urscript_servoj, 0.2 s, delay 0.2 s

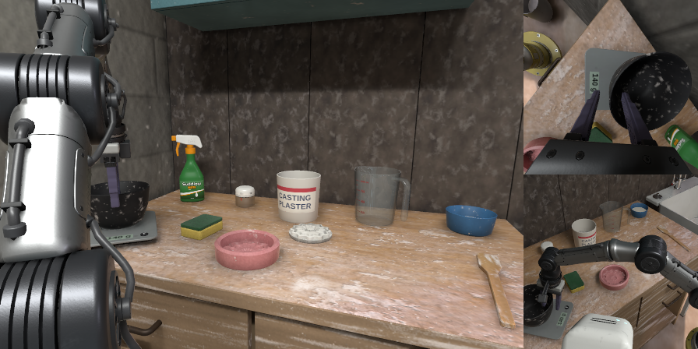R joints -39 37 11 62 0 60 90, 458 371 957, 12 10 -99, 77 62 16, 40. Camera -139 -206 1161, 92 33 -20, 34 -94 0
servoj([-0.6805, 0.6515, 0.1916, 1.0888, 0.0027, 1.0485, 1.5742])
rq_move(127)

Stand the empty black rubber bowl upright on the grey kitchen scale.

servoj([-0.6823, 0.3717, 0.2546, 1.3279, -0.0025, 0.8744, 1.5775])
